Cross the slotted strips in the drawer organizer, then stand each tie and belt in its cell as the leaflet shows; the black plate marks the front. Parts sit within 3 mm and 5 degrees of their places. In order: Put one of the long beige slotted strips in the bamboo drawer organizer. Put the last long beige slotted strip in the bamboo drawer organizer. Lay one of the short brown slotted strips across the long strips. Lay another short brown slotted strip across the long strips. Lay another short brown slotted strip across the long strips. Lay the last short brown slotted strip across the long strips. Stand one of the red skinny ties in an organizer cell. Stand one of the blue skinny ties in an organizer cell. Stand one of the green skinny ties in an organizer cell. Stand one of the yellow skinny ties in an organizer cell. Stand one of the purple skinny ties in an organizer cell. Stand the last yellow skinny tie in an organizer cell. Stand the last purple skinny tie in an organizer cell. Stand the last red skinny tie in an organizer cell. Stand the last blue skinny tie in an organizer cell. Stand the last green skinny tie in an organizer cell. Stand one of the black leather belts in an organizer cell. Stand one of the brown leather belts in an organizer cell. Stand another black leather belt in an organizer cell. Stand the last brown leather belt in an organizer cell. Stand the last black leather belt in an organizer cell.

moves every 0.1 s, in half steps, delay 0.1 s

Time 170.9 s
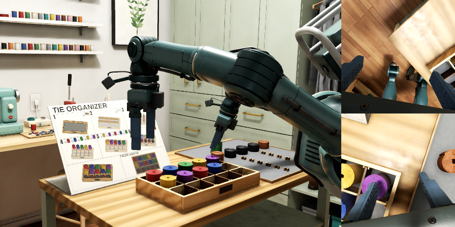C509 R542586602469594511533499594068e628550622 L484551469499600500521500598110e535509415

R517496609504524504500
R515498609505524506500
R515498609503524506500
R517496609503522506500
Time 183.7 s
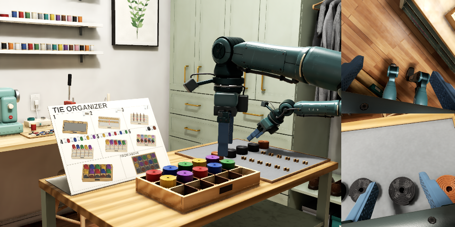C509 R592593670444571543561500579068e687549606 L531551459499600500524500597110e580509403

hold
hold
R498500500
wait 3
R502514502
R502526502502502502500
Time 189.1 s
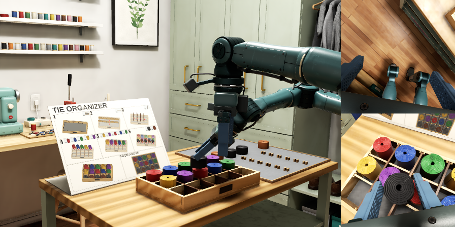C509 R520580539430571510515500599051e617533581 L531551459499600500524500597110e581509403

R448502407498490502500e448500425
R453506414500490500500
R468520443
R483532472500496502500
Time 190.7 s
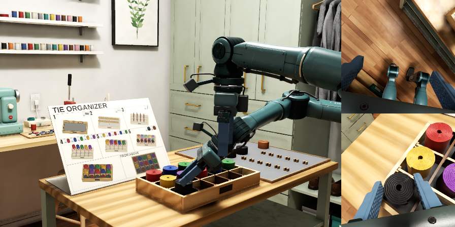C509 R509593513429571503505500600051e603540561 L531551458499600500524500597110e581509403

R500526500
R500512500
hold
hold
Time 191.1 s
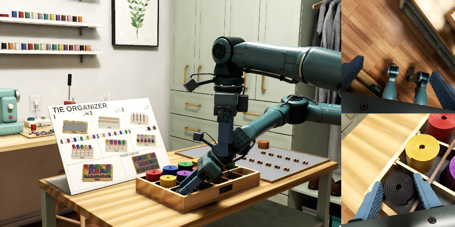C509 R509599513429571503505500600051e602543561 L531551459499600500524500597110e581509403

R500502500500500500510
R500502500500500500505
hold
hold
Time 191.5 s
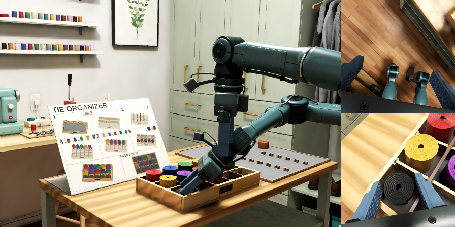C509 R509599513429571503505500600055e603543561 L531551459499600500524500597110e580509403

R498492498
R498470498
R505446510500502500500
R519432528500504500500e519458528
R531444553500506500500e531460547
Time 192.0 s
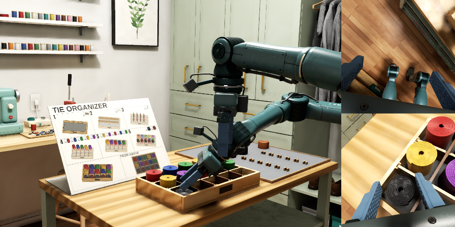C509 R510593514429571504506500600056e603540562 L531551458499600500524500597110e581509403

R544472578500508500500e543474564
R553496593500510498500
R556500597500512498500
R558500597500512500512
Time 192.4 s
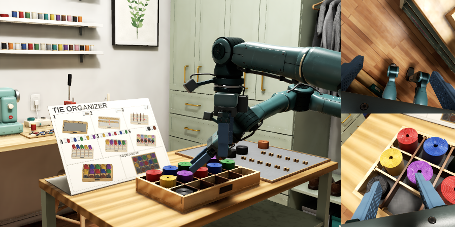C509 R518585529430571508511500599056e612534576 L531551459499600500524500597110e580509403

R556500595500512500500
R556502595500512500500e568496558
R556500595500512500500
R556500595500512500500
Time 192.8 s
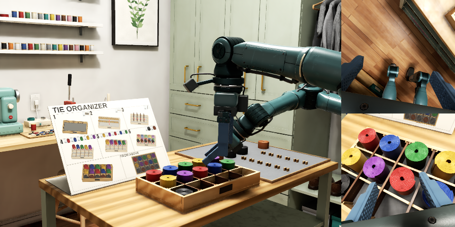C509 R530585550431571514520500598068e626535590 L531551459499600500524500597110e580509403

R556502597500512498500
R556500597500510498500
R558500597500510500500e582510534
R558500595500512500500e581508528
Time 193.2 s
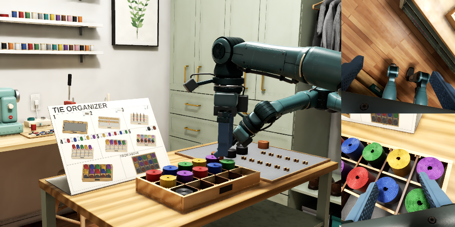C509 R542585571432571520528501596068e643537600 L531551459499600500524500597110e580509403

R556500595500512500500
R556500595500512500500
R558502595500512498500
R558502595502512498500
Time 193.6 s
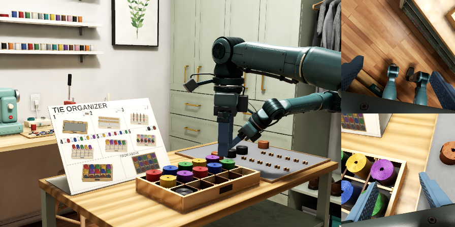C509 R553585590433570525535501594068e661540606 L531551458499600500524500597110e580509403

R556500595502512500500
R556500597500512500500
R558500597500512500500
R558502595500512500500
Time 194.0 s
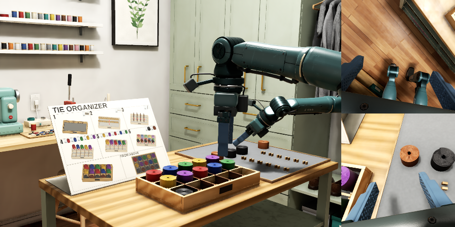C509 R567585613436571531544500590068e676545607 L531551458499600500524500597110e580509403

R556500595500512500500
R556500595500512500500
R558500595500512500500
R558500595500512500500
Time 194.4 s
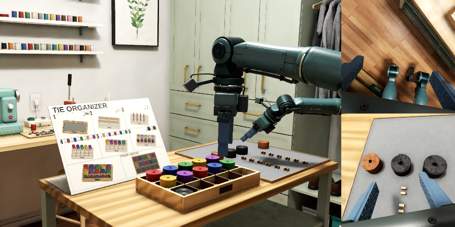C509 R579585634439571537552500585068e687548606 L531551459499600500524500597110e580509403

R558500595500512500500
R558500595500512500500
R558500595500510500500e510508495
R558500595500510500500e504506498
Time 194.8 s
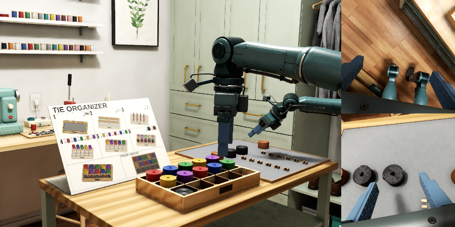C509 R591585655443571542559501581068e693550605 L531551459499600500524500597110e580509403

R555500593500512500500e498502498
R553504589502512500500e492496501
R548512580502510500500e488496503
R536524557500508500500e488498503
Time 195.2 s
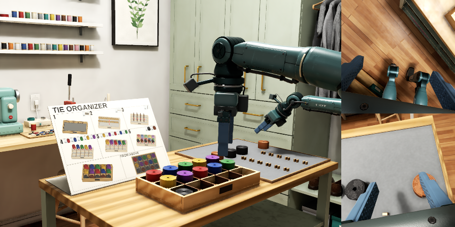C509 R603585676446571546566501576068e693550605 L531551459499600500524500597110e581509403

R519536530
R505534512
R500526502
R500514500
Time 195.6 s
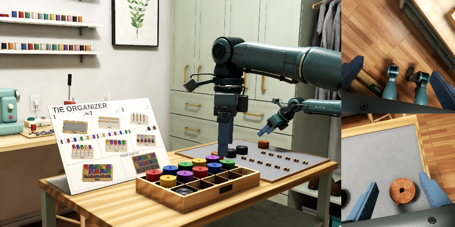C509 R608591684448571548568501573068e691550605 L531551459499600500524500597110e581509403

hold
hold
R500514500
R500526500502500500500
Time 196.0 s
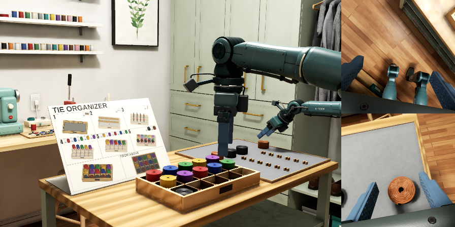C509 R608593684448571548568501573068e691550605 L531551459499600500524500597110e580509403

R500528502
R500522502
R500514500
hold
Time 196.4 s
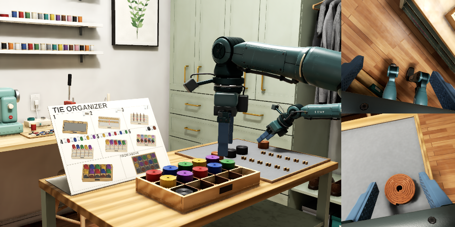C509 R608598684448570549568500573068e690550605 L531551459499600500524500597110e581509403

hold
R500498500500500500479
hold
R500500500
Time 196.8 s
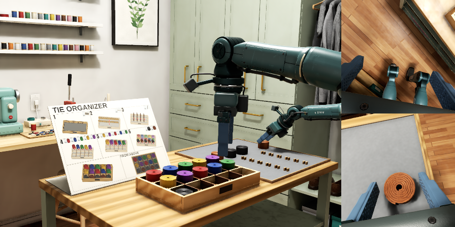C509 R608599684448570548568500573062e690550605 L531551459499600500524500597110e581509403

hold
hold
hold
R500500500500500500495
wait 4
R500480500
R500456498
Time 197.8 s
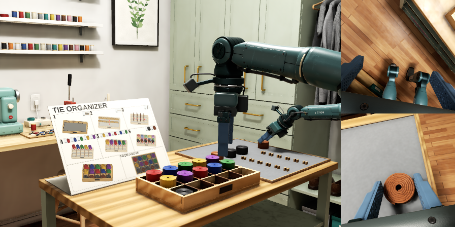C509 R608599684448570549568500573051e690550605 L531551459499600500524500597110e580509403

R495430488
R485418473500496500500
R468436445500492500500
R454464422500490500500
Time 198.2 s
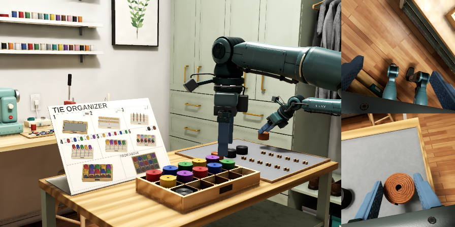C509 R606586681447570548567500574051e692550605 L531551459499600500524500597110e581509403

R447486411500490500500
R446496405498488500500
R446500403498486500500
R446500405500486500500
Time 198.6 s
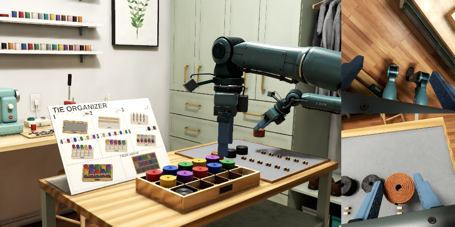C509 R596581663444570544561500579051e694550604 L531551459499600500524500597110e580509403

R444500405500488500500
R444500405500488500500
R446500405500488500500
R446500405500488500500
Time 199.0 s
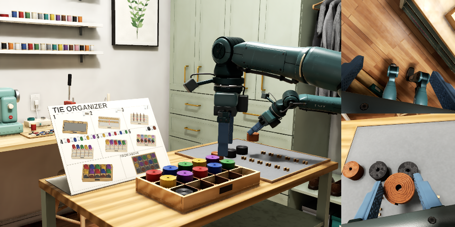C509 R585581642440570538554500584051e691549605 L531551459499600500524500597110e580509403

R448500405500488500500
R446498405498486500500e458486506
R446498405498486500500e452478507 Le502496498
R448500405500488500500e446476503
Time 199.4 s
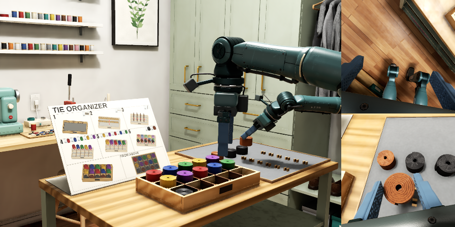C509 R573581620437571532546500589051e683547607 L531551459499600500524500597110e580508403

R446498405500488500500
R448500405500488500500
R446500405500486500500
R446500405500486500500
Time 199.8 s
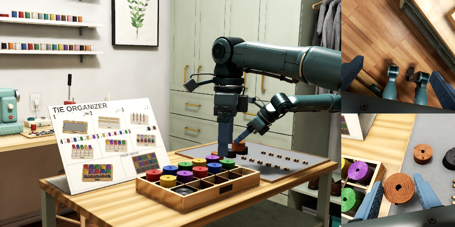C509 R562581600434571527537500593051e671542607 L531551459499600500524500597110e581508403

R448500405500488500500e426474487
R448498405500488500500e424472481
R446496405500488500500e419478476
R446500405500488500500e421482472
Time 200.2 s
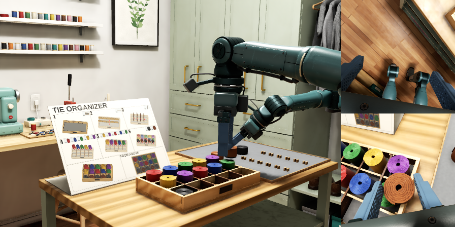C509 R551581579432571520528500596051e654537604 L531551459499600500524500597110e581508403

R448500405500488502500
R448498405500488502500
R448498405498486500500
R448498405498486500500e427488451
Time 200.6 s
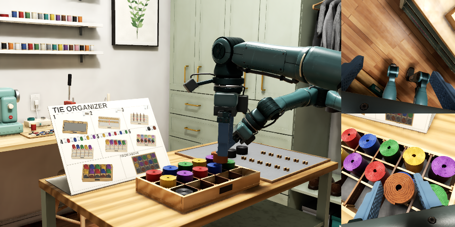C509 R540581558431571514520500598051e637534597 L531551459499600500524500597110e581509403

R448500405500488500500e428488445
R448500405500488500500e430494441
R451504410500488500500e438500442
R456506420500490502500
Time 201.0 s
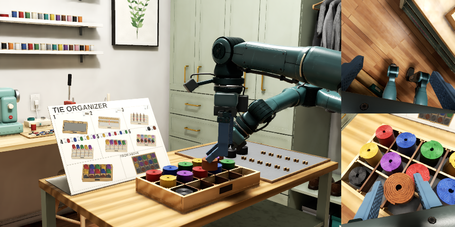C509 R529581537430571507510500599051e621532585 L531551458499600500524500597110e581508403

R473522446500494502500
R488532477500496500500
R498528496
R500518500
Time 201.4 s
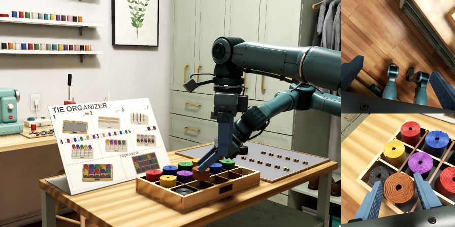C509 R522586524430571504505500600051e613534576 L531551458499600500524500597110e581508403

R502508500
hold
R500500500
hold
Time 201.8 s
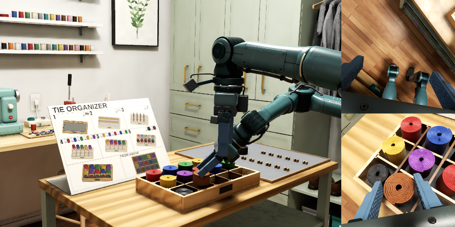C509 R522588524430571503505500600051e613536577 L531551459499600500524500597110e581508403

R500500500
hold
hold
R500502500
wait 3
R500514502
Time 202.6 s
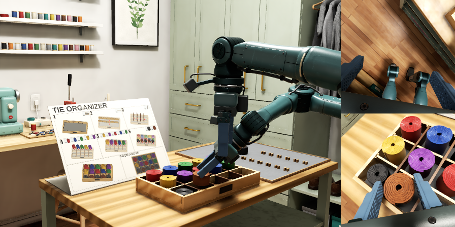C509 R522588524430571503505500600051e612536576 L531551459499600500524500597110e581508403

R498530504500500502500
R498542504
R500542500
R502534500e496510496
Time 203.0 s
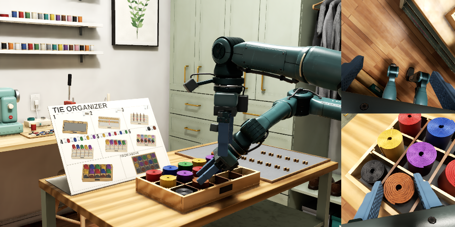C509 R522595525429571503505500600051e612539577 L531551459499600500524500597110e581508403

R500522500e498506498
Re498504498
R502504500
R502504500
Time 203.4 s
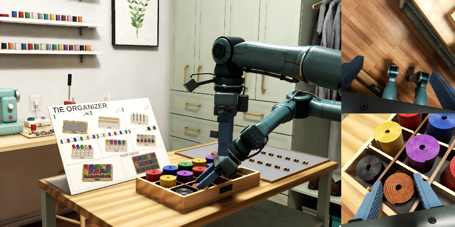C509 R522599525429570503505500600051e612541576 L531551459499600500524500597110e581508403

hold
hold
R500500500500500500500
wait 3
R500500500500500500510
